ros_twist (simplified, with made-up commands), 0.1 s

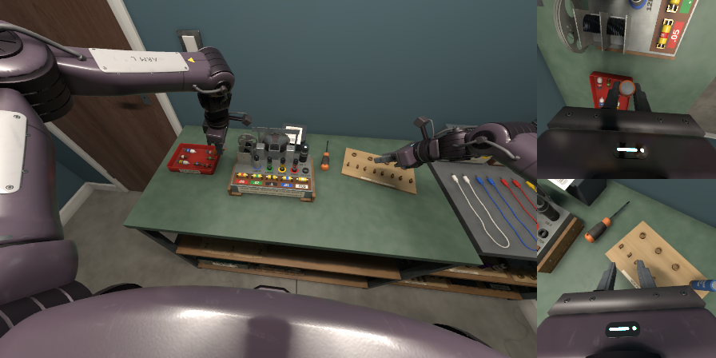R 626 -356 132, 50 39 -77, 60 -80 -2, 37. L 587 229 159, 12 16 -98, -99 -2 -12, 24. Base. Camera 130 7 607, 60 7 -80, 11 -99 0

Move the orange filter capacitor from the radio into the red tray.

right_twist: {linear: {x: 0.104, y: -0.217, z: 0.005}, angular: {x: -0.06, y: 0.09, z: -0.50}}
right_gripper: {position: 0.037}
left_twist: {linear: {x: 0.115, y: 0.216, z: -0.030}, angular: {x: 0.50, y: -0.03, z: 0.05}}
left_gripper: {position: 0.000}
cmd_vel: {linear: {x: 0.000, y: 0.000}, angular: {z: 0.00}}
